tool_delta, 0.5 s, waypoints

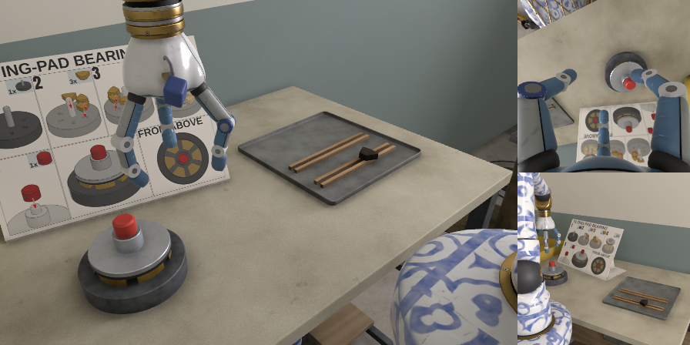R -107 254 450, 1 100 0, -98 1 20, 88, tips 0 -52 147, 45 26 147, -45 26 146. Base. Camera 479, -1 53 85, 100 3 0

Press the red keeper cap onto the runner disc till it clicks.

done
